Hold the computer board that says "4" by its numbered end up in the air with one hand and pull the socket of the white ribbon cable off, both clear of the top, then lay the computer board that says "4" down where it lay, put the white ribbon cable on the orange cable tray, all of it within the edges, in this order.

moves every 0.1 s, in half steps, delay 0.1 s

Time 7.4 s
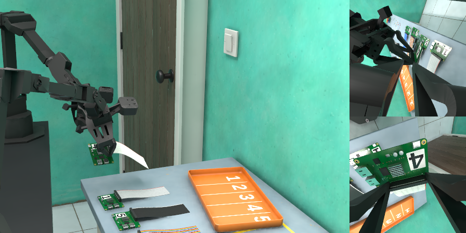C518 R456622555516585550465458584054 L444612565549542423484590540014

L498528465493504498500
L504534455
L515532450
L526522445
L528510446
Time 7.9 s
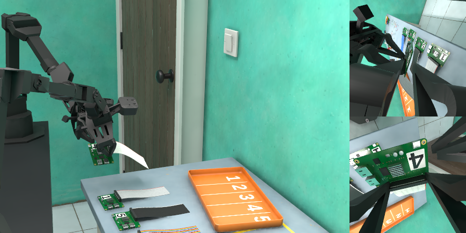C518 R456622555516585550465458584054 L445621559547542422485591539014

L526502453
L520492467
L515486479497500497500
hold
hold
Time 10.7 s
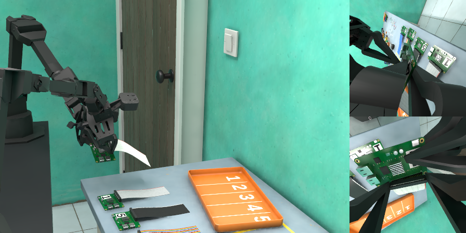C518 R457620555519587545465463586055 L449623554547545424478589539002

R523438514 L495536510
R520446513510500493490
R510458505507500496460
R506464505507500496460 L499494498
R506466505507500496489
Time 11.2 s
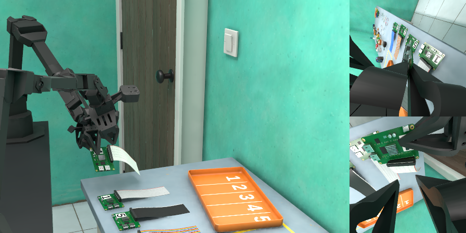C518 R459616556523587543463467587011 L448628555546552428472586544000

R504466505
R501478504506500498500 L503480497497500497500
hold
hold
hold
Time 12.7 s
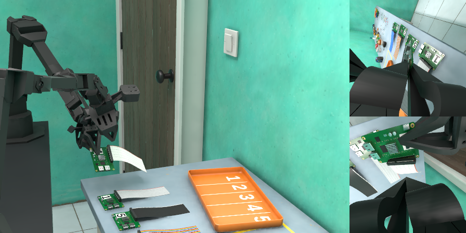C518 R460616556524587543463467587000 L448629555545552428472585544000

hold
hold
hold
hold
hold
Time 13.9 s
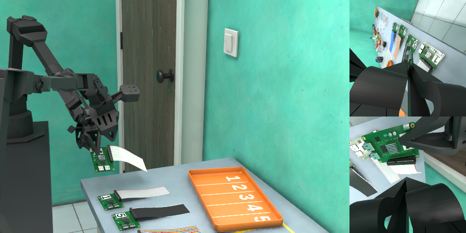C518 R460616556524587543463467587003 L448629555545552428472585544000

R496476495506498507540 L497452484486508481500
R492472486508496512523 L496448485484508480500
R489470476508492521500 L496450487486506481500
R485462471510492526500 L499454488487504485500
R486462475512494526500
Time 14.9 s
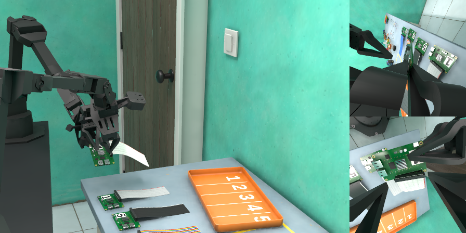C518 R456617551503589545465459584063 L448624553547542423484590539000

R500470500
R499486504
R499504511506500498500
R499514519
R497522524
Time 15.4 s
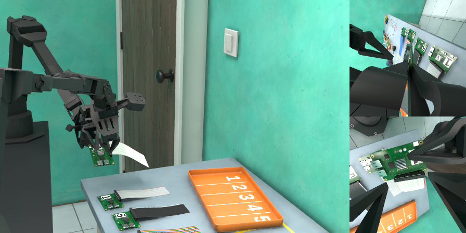C518 R456617551504589546465458584063 L448624553547542422484590540000

R497518526506500500500
R498504528508500500500
R500492523
R501486518
hold
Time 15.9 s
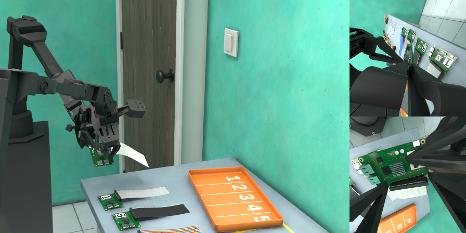C518 R456622554504588547466457584063 L448624553547542422484590540000

hold
hold
R499482511506498498460
R499482511506498498460
R497482511506498498460
R497482511506498498490
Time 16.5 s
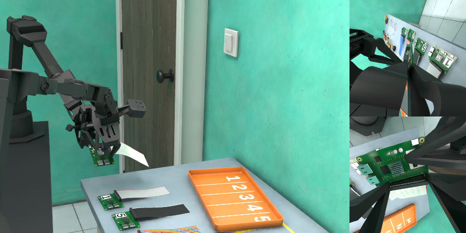C518 R456622555504588547466457583054 L448624553547542422484590540000

R497482511506498498490
R497482511506498498490
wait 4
R507460510509500495500 L503494503499498502500
R515442510513502494500 L505516511501494510500
R520434511512502490500 L506526515504492513500
R524430510509502489500 L507532517507490517500
R526430509502502487500 L506534519511492518500
R524432512498502486500 L504536520513492517500
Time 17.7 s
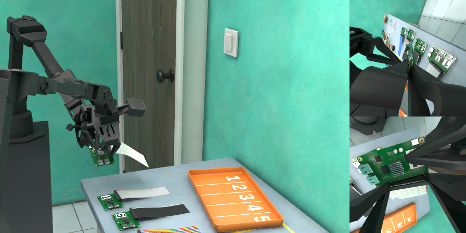C518 R457622554505589545465459584054 L448624553546543423481590539001

R525436514496504485500 L502540520515492516500
R525436514497502484500 L502540520515492514500
R524436512502502487500 L501542518513492515500
hold
hold
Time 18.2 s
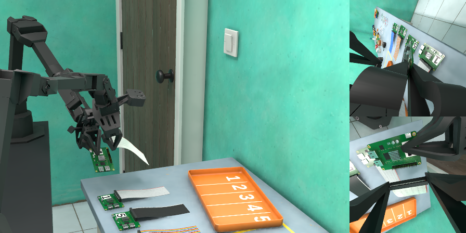C518 R459618555511592538464468588055 L448629555545553428471585545001

hold
hold
hold
hold
hold
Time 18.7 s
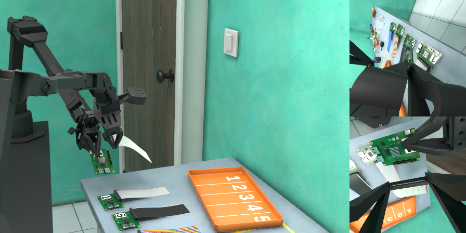C518 R459617555512592538464468588055 L448630555544554429471584546000

hold
hold
hold
hold
hold
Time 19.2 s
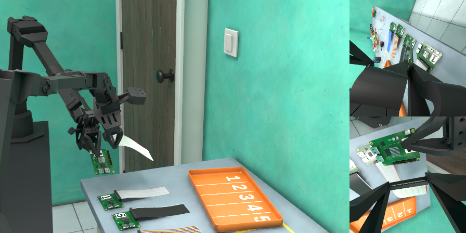C518 R459617555512592538464468588055 L448630555544554429471584546000

hold
hold
hold
hold
hold
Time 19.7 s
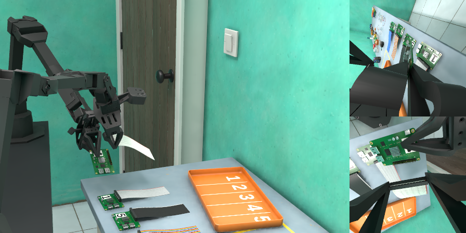C518 R459617555512592538464468588055 L448630555544554429471584546000

R529478494510492491500 L511488516501502496500
R560486483513482486500 L516488533506504492500
R603496468514470477500 L526498559514506490500
R639496455517464474500 L533510576518508489500
R656508450519460472500 L529536571518508491500
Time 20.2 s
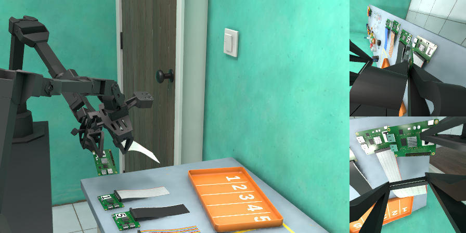C518 R468621552513590542450470581055 L450633561544558431474582551000

R662520447517460472500 L523562558515506496500
R661520451518460470500 L510568533
R659522458516460470500 L502556514
R658522456517458472500 L501526502500500500500
R658518456517458472500
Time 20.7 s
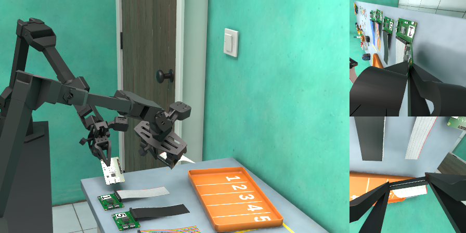C518 R499628542515583554420478556055 L454645570543563435478577560000

R658516456517458472500
R655516459517460472500
R655518461517458472500
R651520460517458474500
R627514465516464477500
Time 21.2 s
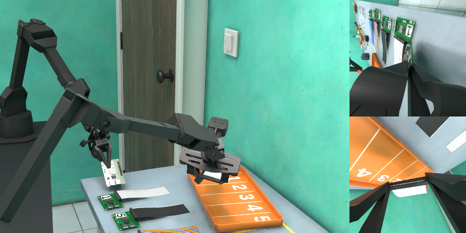C518 R530636532510576565403492525055 L454646570543563435477577560000

R595506470513474482500
R557492488
hold
hold
R505476509
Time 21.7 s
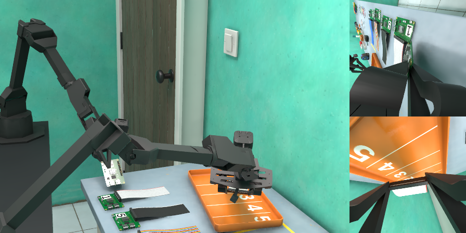C518 R545640527507571570401499511055 L454646570543563435477577560000

hold
hold
hold
hold
hold
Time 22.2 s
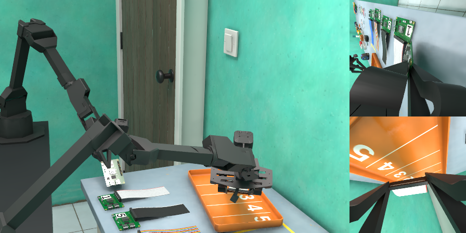C518 R545640527507571570401499510055 L454646570543563435477577560000

hold
L498508499498502501500
L494520502
L494524502497502503500
L499518502496500501513
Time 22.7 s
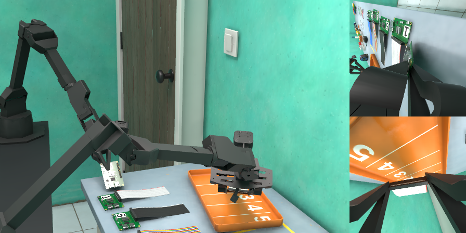C518 R545640527507571570401499510055 L453648570542563435478577560000

L502506501496498501500
hold
hold
L502490499
L504474499490500495500
L506454498483500490500
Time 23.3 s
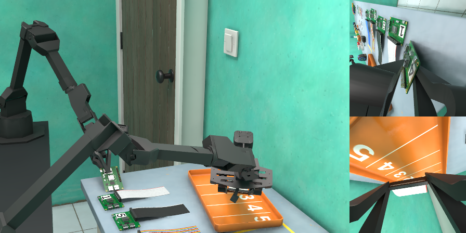C518 R545640527507571570401499510055 L453650571542563435476577559014

L506446505485500490500
L505448509491498492504
L505460511505498496500
L505480511515500500507
L504506513520500503500
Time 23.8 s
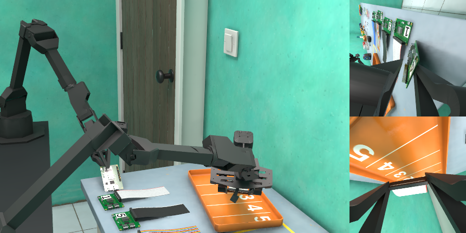C518 R545640527507571570401499510055 L452647572542560432477579556018

L505522509521502500504
L507530504519502501500
L506534500520502503500
L508516493520502503500
L511490488519502501500
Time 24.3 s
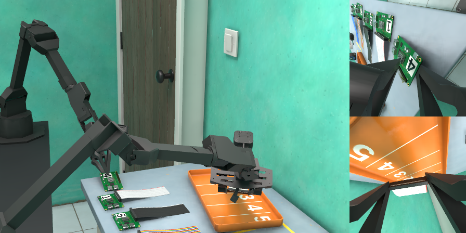C518 R545640527507571570401499510055 L451654576539572442472569567025

L513474486518504499500
L515466487519506494503
L514474490522510496500
L508486493522510498500
L507488494523512502500
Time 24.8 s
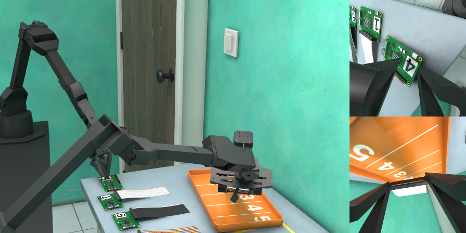C518 R545640527507571570401499510055 L451656575535581453465557574028

L507490494523510502507
L507490494523510502500
L506490498521508502505
L506480505516506499500
L503472512508502498500
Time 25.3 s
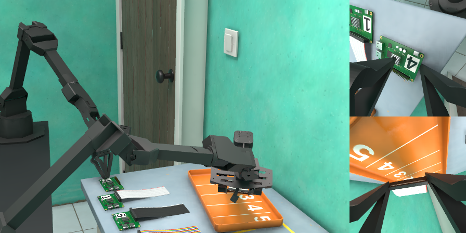C518 R545640527507571570401499510055 L451656575530589465466544583039

L504470507
hold
hold
L508470498
R504478507503498497500 L508466498
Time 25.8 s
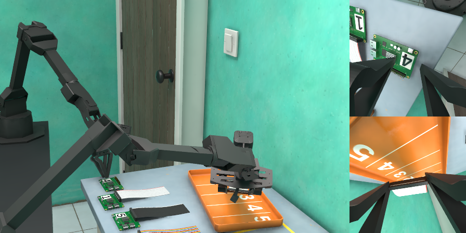C518 R545640527507571570401499510055 L451656576528591469466540585039

R499492504498498499500 L512444497496500493500
R494506502493498498500 L513418500
R491524498487500498500 L503396516
R490536495485500498500 L491384534496500493500
R493546490485500498500 L481382556
R498544486 L473392570
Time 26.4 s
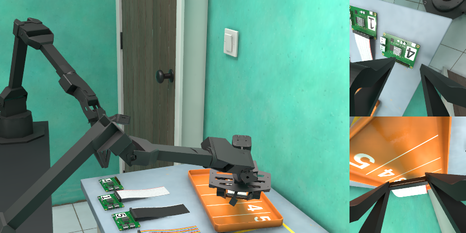C518 R544645526506576565400499510055 L450646579529591469467540585039

R502534487495500497500 L478406567497500497500
R504520491 L483424555
L489446534
R507496496501502498511 L494464516
hold
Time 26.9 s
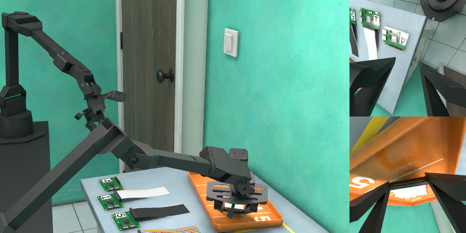C518 R543653524505579561400500509055 L445632591529591469467540585039

hold
hold
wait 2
R505456503503500497500
R503422503505500494500
R492382494
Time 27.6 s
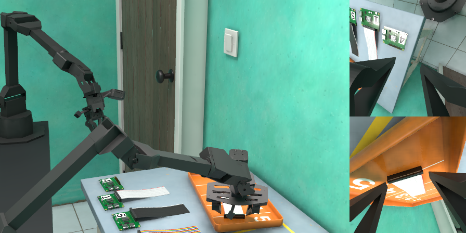C518 R543654523505579561400500509066 L445631591528591469466540585039

R483342484
R466328468
R454342455506500492500
R451368454
R459394460
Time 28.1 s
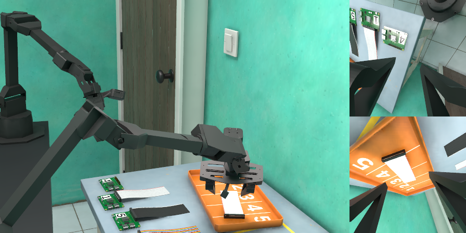C518 R537636520505579561400499509066 L445631591528591469466540585039

R474420474
R486440487
hold
hold
hold
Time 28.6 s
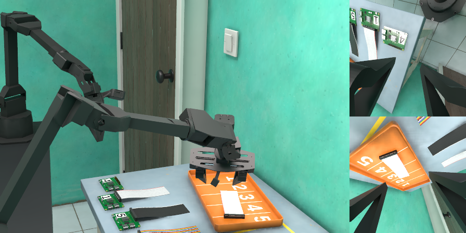C518 R531627514505579561400499509066 L445631591528591469466540585039

R502456501504500493500
hold
hold
R502456501
hold
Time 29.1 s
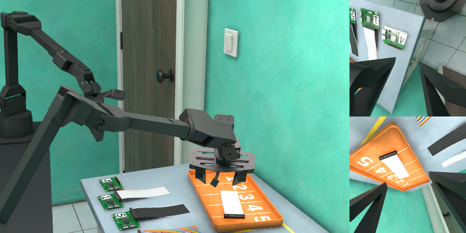C518 R531627514505579561400499509066 L445631591528591469466540585039

hold
hold
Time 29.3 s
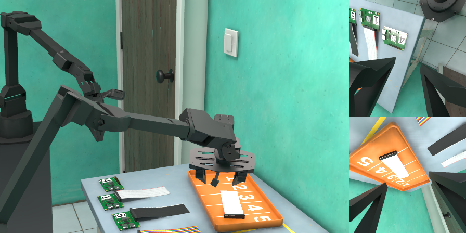C518 R531627514505579561400499509066 L445631591528591469466540585039

hold
hold
hold
hold
hold
hold
hold
hold
hold
hold
hold
hold
hold
hold
hold
hold
hold
hold
hold
hold
hold
hold
hold
hold
hold
hold
hold
hold
R502458501
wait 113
done
